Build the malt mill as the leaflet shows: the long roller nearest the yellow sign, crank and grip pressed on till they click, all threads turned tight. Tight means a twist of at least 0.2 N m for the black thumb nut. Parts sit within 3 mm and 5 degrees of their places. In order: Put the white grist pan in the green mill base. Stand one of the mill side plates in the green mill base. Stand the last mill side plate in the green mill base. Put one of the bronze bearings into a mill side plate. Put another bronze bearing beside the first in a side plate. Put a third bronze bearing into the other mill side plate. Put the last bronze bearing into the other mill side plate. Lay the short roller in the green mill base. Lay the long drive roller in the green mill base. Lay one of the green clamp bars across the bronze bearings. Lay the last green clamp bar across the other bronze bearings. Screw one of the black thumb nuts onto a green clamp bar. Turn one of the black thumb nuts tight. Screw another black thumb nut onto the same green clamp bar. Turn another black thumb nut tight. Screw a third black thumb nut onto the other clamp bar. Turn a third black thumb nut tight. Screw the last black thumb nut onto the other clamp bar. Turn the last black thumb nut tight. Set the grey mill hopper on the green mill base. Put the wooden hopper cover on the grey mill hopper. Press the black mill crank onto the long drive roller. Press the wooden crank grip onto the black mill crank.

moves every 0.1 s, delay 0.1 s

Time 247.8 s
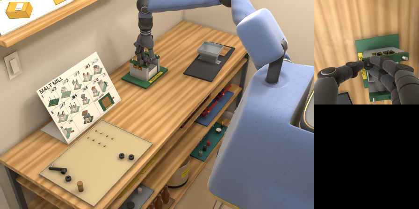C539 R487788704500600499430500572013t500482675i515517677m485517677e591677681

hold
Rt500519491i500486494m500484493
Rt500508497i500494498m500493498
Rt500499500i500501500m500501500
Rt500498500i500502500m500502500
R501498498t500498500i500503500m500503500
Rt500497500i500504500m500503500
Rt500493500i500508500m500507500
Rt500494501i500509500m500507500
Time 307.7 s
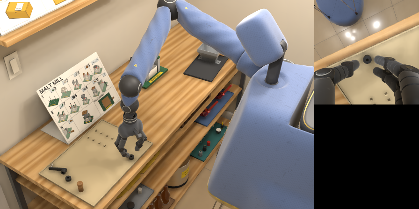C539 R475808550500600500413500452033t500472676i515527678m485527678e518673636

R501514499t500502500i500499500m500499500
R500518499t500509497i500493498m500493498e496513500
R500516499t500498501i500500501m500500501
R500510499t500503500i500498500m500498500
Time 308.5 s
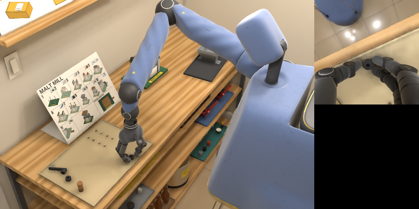C539 R475817550500600500413500452024t500476676i515523678m485523677e516679636

Rt500504500i500496500m500496500
Ri500495500m500495500
Rt500505500i500495500m500495500
Rt500504500i500495500m500495500
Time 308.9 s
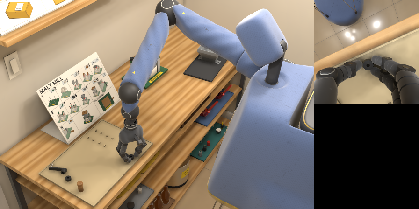C539 R475817550500600500413500452018t500479676i515520678m485520678e516679636

Rt500502499i500498499m500498499
Rt500507497i500495498m500495498
Rt500512495i500492496m500491496
Rt500512495i500491496
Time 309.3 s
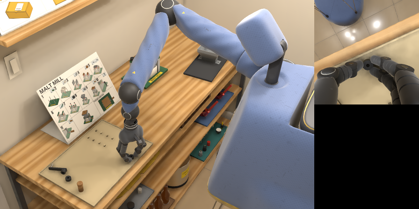C539 R475817550500600500413500452014t500481676i515518678m485518678e516679636

R500498499t500511496i500491497m500490497
R500493499i500492498
R501487502500498500500
R503480511500492500500m500490496
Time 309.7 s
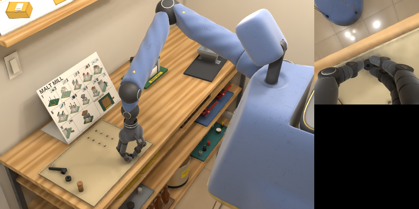C539 R475815550500600500413499451012t500483675i515516677m485518678e516679636

R504476523500486500500e522478516
R506477535500479500500
R508479544501473500500
R508482547501471499500e537482527
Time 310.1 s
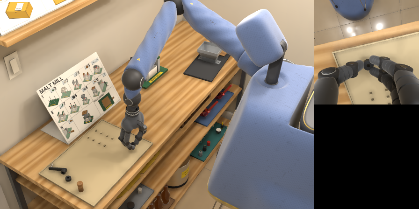C539 R477806562499600499428499431011t500483675i515515677m485518678e525670643

R507484548500471499500e538483525
R508485548500470500500e539483523
R508485548501470500500
R508486548501470500500
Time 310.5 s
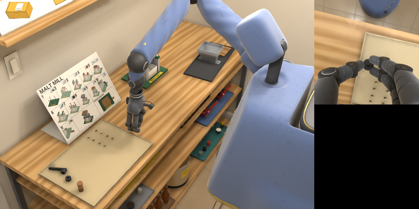C539 R480799584499600499465499406011t500483675i515515677m485518678e542662654

R508487548501470500500e536489517
R508487548501470500500i500495498m500489496e535488514
R508486548501470500500e534489513
R508487548501470500500e535501517
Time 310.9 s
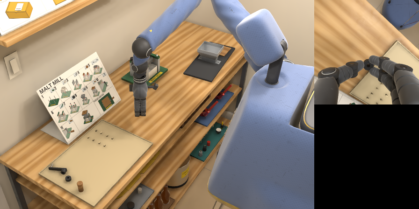C539 R484794606500600499510499401011t500483675i515514677m485518678e559656662

R509488549501470499500e535510520
R508489549501470500500e534516520
R508489548501470500500e532515518
R509489548502470500500
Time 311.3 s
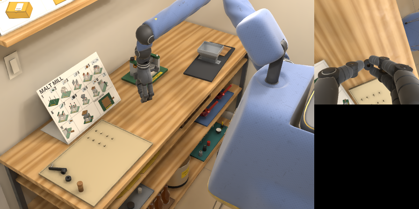C539 R487789628500600499553499415010t500483675i515514677m485518678e575658670

R508489548502470500500
R508489547501470500500
R508489548501470500500i500497499e519494502
R508490549501470500500e519502505
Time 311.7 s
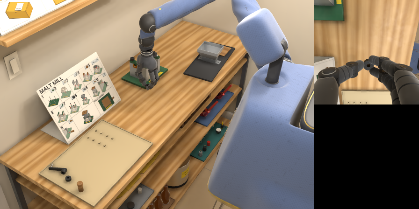C539 R490785649500600499585499447010t500483675i515514676m485518678e587659675

R508489549501470500500e519511508
R509491548501470500500
R509491548502470500500
R508491548502470500500
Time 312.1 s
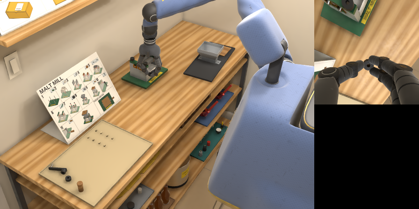C539 R494782672500600499599500490010t500483675i515514676m485518678e596660677

R508491549501469500500
R508492549501469500500e505506503
R508493549501470500500e503508503
R509495548501470500500
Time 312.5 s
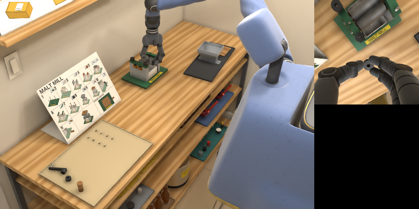C539 R497779694500600499594500535010t500483675i515514676m485518678e600660678

R508495548502470500500
R508496548502470500500i500498499m500488495e494508502
R508499546501471500500e491512503
R507504541501474500500e488511502
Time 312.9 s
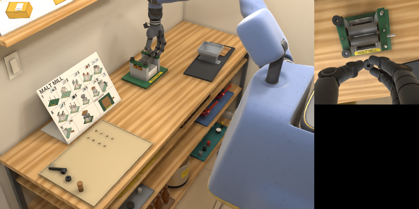C539 R500778715500600499569500573010t500483675i515514676m485518678e600661678

R505507532501479500500e487507500
R504508519501487500500
R502506508501494500500
R501503502t500508497i500499500m500489496
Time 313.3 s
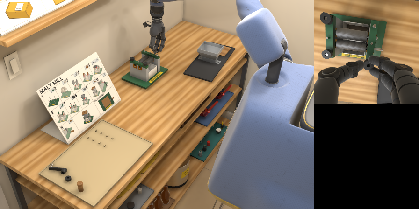C539 R502782728500600499547501588010t500483675i515514676m485518678e596663678

R501501499501499500500t500506498i500501501m500491497
hold
R500499498501500500500
Ri500499500
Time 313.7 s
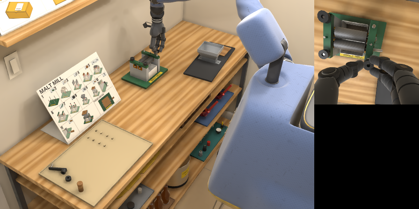C539 R502783729500600500546500589011t500483676i515515677m485518678e596664678

hold
hold
hold
R501497499
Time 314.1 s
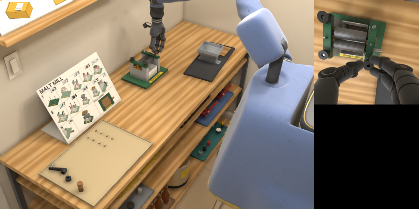C539 R502783728500600500546500589012t500483676i515516678m485518678e596664678

hold
hold
R500498498
Rt500507497i500496498
hold
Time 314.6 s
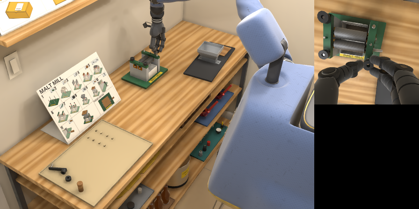C539 R502782729500600500546500589012t500482676i515517678m485518678e596664678

R501499498t500508497m500490496
R500501499500500501500
R500503499
R500504499t500509497i500496499m500490496
